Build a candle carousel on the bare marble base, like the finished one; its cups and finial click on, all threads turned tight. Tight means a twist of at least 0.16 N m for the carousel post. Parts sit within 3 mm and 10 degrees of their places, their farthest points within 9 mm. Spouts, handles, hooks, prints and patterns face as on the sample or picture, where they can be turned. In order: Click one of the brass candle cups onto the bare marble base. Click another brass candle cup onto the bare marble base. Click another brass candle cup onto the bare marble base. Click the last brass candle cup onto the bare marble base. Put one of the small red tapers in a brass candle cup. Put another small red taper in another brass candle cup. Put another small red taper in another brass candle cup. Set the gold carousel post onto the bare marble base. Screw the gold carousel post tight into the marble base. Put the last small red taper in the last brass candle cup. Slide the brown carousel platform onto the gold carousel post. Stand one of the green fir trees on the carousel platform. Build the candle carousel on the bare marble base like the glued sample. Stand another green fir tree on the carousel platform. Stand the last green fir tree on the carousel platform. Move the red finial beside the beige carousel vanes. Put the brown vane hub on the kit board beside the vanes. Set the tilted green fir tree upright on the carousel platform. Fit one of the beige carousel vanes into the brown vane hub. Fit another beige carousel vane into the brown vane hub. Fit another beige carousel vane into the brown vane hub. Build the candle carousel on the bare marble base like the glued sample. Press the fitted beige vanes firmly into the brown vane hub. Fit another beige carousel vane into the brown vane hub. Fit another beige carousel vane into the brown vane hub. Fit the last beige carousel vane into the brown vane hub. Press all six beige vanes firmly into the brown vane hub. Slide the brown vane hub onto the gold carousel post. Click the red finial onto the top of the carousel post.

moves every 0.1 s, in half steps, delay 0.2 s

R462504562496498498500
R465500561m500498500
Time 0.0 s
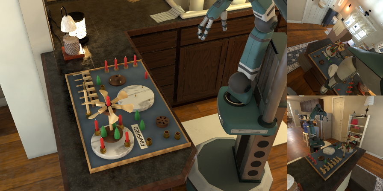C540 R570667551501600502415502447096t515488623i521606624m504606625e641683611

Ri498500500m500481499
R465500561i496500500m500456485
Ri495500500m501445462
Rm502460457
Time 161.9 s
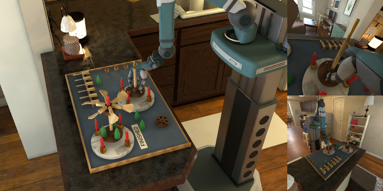C540 R489748568481593467411498545021t515521624i515572625m506543574e532613575

R496456538503506499500
R492476561504510497500t500505499i500495499m500500499
R488494581504514496500t500501500i500499500m500501500
R485508597506516496500t500505500i500496500
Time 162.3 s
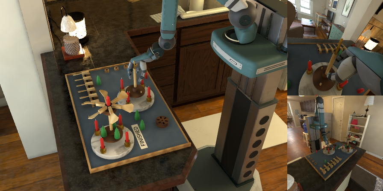C540 R489738572480593468412498548021t515521624i515572625m506543574e539604578

R483514606506516496500t500498501i500502501m500500501
R471516602507512495500t500505499i500495499m500500499
R459518591507508495500t500499500i500501500m500500501
R442520571507502495500t500504499i500496499m500500499
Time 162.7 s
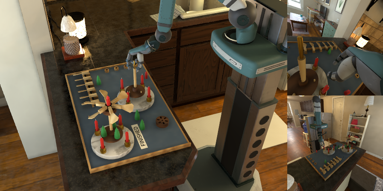C540 R486738591480594474418498557017t515525624i515570625m506544574e540604588

R427520548507494495500t500498501i500502501m500500501
R411518522507488495500t500504499i500495499m500500499
R400518499507484495500t500498501i500502501m500500501
R397516482507482495500t500505499i500495499m500500499
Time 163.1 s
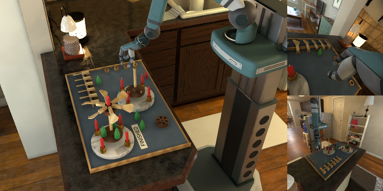C540 R474743606484597479419499558014t515526624i516568625m506544574e537611594

R402514473506482496500t500498501i500502501m500500501
R412512474505484498500i499500500
R427512477504488497500t500498501
R447514485503492499500t500499500
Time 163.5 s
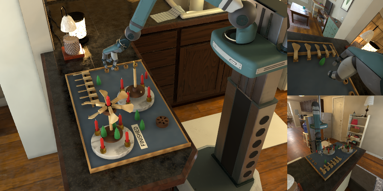C540 R453746604491598482412500548012t515528624i516566625m506543573e530621592

R466514487502494501500
R483512494
R495510497
R500506500
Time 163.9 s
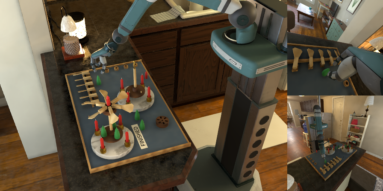C540 R441749601493598484409501541015t515526624i515568625m506543574e526629590

hold
hold
hold
hold
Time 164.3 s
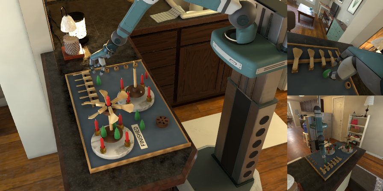C540 R440751600493598484409500541015t515525624i515568625m506543574e525630590

hold
R500504500
R500510500
R500520500
R500528500
R500530500
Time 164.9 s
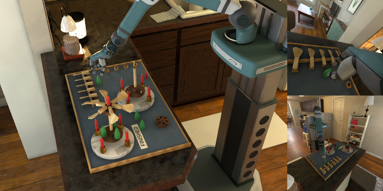C540 R440752600493598484409500541015t515525624i515568625m506543574e525631590

R500528500t500505500i500495500
R500520500
R500510500t500505500i501495500
Rt500504500i501495500
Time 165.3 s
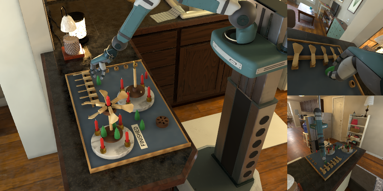C540 R440758600493598484409500541012t515528624i515566625m506543574e523636590

Rt500504500i501495500
Rt500504500i500495500
Rt500504500i500495500
Rt500504498i500495498m500500499
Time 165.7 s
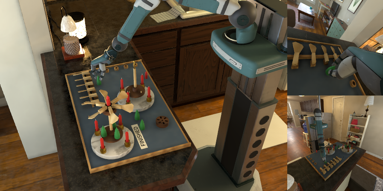C540 R440759600493598484409500541004t515533624i516560626m506543574e523637590

Rt501510496i502490496m500500497
R500496500t501515495i502485494
R502490501t501515495i502487495m500500497
R510482503i502487495m500500497
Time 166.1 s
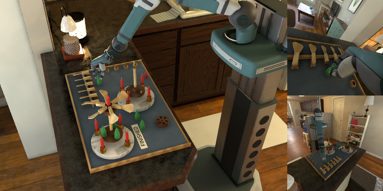C540 R440759600493598484409500541002t516534624i516558625m506544572e523637590

R522480505m500500497
R545478505500502500500m500500497
R566476506500504500500
R584472506500504500500m500500497
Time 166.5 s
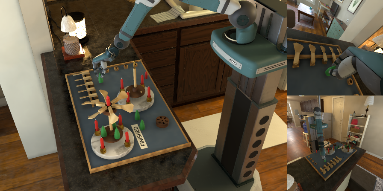C540 R443755601493598484409500541001t515534624i516558625m506544569e524633590

R597470504500504500500
R598470491m500500497
R595468476
R585468455499494497500m500501497
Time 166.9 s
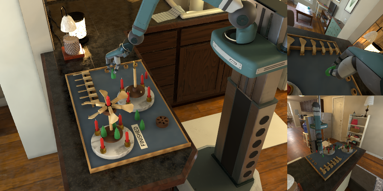C540 R462749601491598485410499544001t515534624i516558625m507544566e530620591

R573468438499490497500
R561470428501486498500
R552472423501484498500
R541478431498486499500
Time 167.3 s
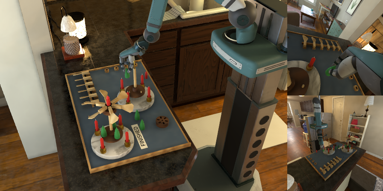C540 R479742591493598484408500540002t515534624i516558625m507545563e537609588

R530484444498488499500
R520496461498492499500
R513506475498494499500
R505512485
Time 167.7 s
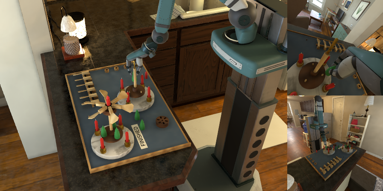C540 R488738578494599484405500530002t515534624i516558625m507545563e541602580

R501510494
hold
hold
R500500500
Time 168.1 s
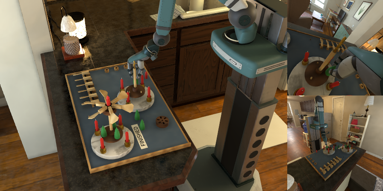C540 R489740576495598483404500529002t515534624i516558625m507545563e540603578

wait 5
R500502500504496502500t502515495i503486494
R498504499504492504500
R499504497504492504500
R501504498504494504500
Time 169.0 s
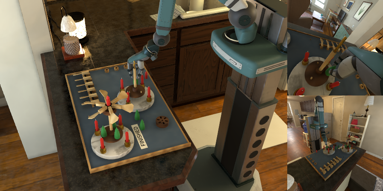C540 R489740576495599484404499528002t515534624i516557625m507545563e540603578

R501510498
R500516500
R500516500
R500516500
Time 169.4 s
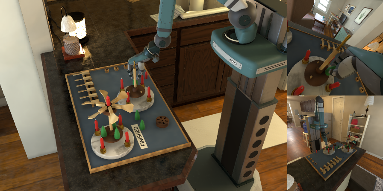C540 R489741575492599487403496524002t515534624i517557625m507545563e539605578

R500514500
R500516500
hold
hold
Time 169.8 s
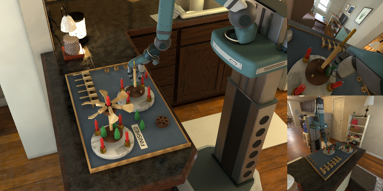C540 R489744575492599487403495524001t515534624i517557624m507545563e536607578

hold
R500506500
R498504499
R494502499501498498500
R490500497
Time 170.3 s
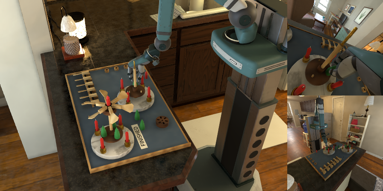C540 R489745576492599487403495524001t515535624i517557624m507545563e536608578

R485500495
R483500494t504515495i501486495
R487500496500498500500t505513496i501489496
R490500497t505507498i500493498
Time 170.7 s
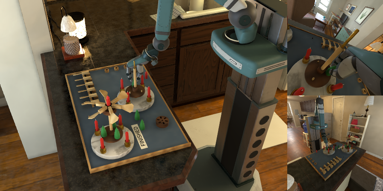C540 R487745575493599487403496523001t514535623i517557624m507545563e536608578

Rt504506499i500495499
hold
Rt500506498
Rt498504499i500496499
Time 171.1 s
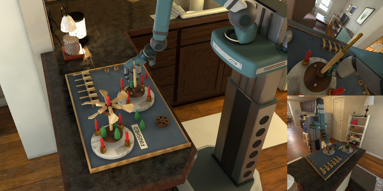C540 R485745574493599487403496522002t517535624i516558625m507545563e536608577

Rt498504499
hold
Rt499505498i501496498
Rt499507498i501495498
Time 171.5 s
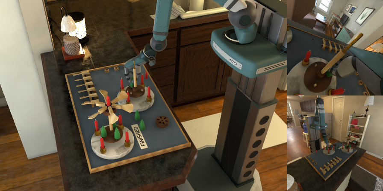C540 R485745574493599487403496522000t518538623i516554624m507545563e536608577

Rt498508497i501493497
Rt498509497i501492497
Rt498508497i501493497
R499500502t498502499i500499500m500500501
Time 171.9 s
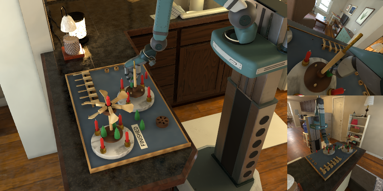C540 R485744574493599487403496522000t518539623i517552623m507545563e536608577

Rt498501500i500501501m500499503
Rm500499504
Rm500499504
Ri500499499
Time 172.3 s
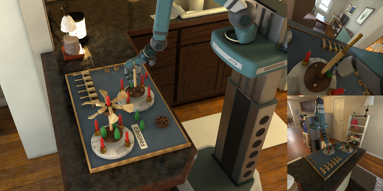C540 R485744574493599487403496522000t518539623i517552624m507545564e536608577

Rt498499500i500502500m500500502
R499504502t497493501i499508501m500499503
Rt497489501i498513502m500498504
Rt497489501i498512501m500499504
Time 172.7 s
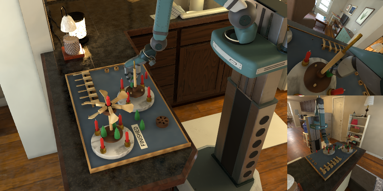C540 R485744574493599487403496522000t518539623i517554624m507544568e536608577

R500500500t498491500
Rt500496500
Rt500499500i500501500m500501501
Rt500501500
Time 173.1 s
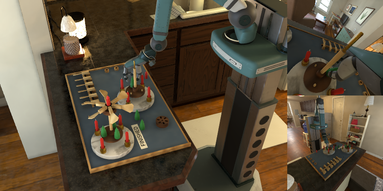C540 R485745574493599487403496522013t515526624i515567625m507542573e536608577

Rm499501501
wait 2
Rm500500501
R500494500
R500486500
R502464501
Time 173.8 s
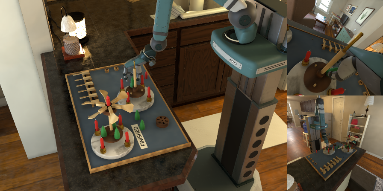C540 R485745574493599487403496522013t515527624i515567625m506543574e536608577

R502442501
R500418500
R500402500
R500394500500500500500
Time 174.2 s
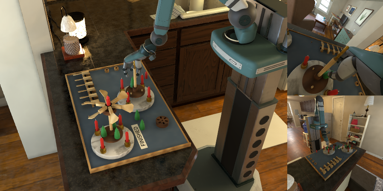C540 R485735574493599487403496522013t515527624i515567625m506543574e541602577

R500396500
R501410498
R501426494498500499500
R504450479496500500500
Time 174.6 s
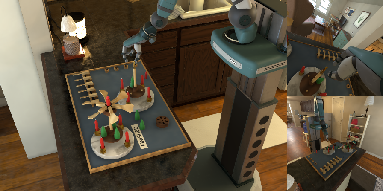C540 R485713574493599487403496522013t515527624i515567625m506543574e558588576

R506474465495500502500
R513502444489498504500
R516522423487498504500
R520538411483498503500
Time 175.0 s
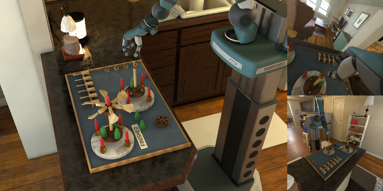C540 R486704569492598484403495522013t515527624i515567625m506543574e569582575

R522548406481498502500t500499500
R522554406480496504500
R522560408481496502500
R520568411482496500500
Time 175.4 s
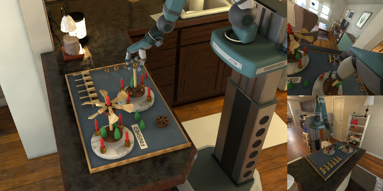C540 R490712550490595472402496521014t515526624i515567625m506543574e564585569

R519574418482496500500
R519578422484496501500
R517578426484496501500
R516578437487498500500
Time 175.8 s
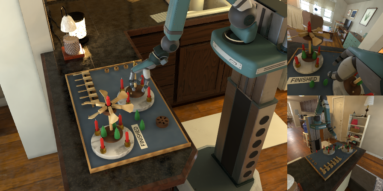C540 R494727532490591460402498519014t515526624i515567625m506543574e551594559

R512578450489498499500
R508568470494500499500
R504556487496500498500
R502536496
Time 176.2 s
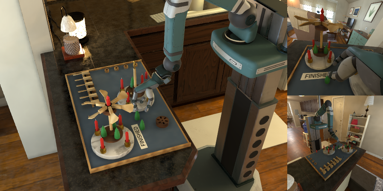C540 R497744519492587452401500517014t515526624i515567625m506543574e540610547

R501520498
R500508500
hold
hold
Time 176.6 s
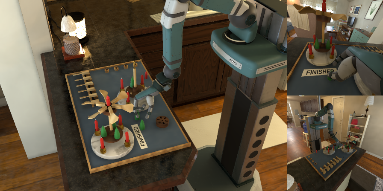C540 R497751518492587451401501517014t515526624i515567625m506543574e535619544

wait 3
R500504500
R500510500
R500520500499500502500
R499528502
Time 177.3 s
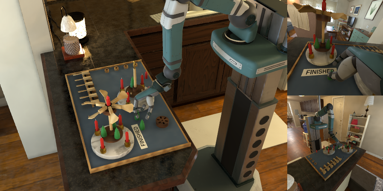C540 R497752518492587451401501517014t515526624i515567625m506543574e535619544

R501530503
R501528503t500505500i500495500
R500520500
R500510500i500495500
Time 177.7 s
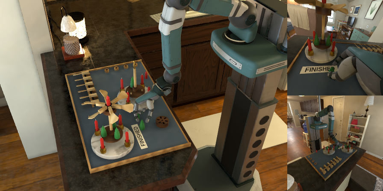C540 R497757518491587451401500517014t515526624i515567625m506543574e532625543

Rt500504500i500495500
Rt500504500i500495500
Rt500504500i501495500
Rt500499500i500498500
